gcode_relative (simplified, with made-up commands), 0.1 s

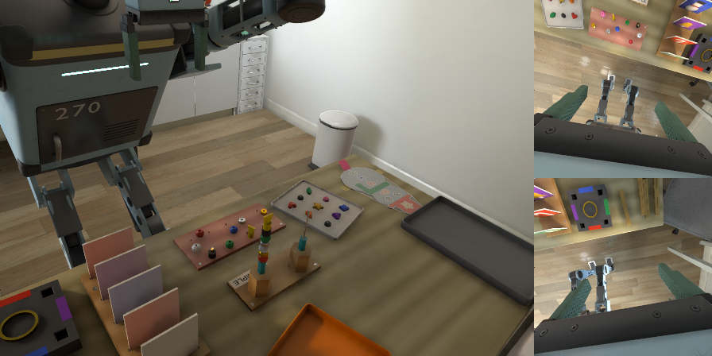R 341 -363 273, 0 0 -100, 0 -100 0, 110. L 364 33 309, 0 0 -100, 0 -100 0, 110. Base. Camera 921 -275 507, -58 60 -55, 67 74 9

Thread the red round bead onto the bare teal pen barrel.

T2 G91 G1 X6.5 Y-0.6 Z-10.5 A0.0 B0.0 C2.3 S97.0
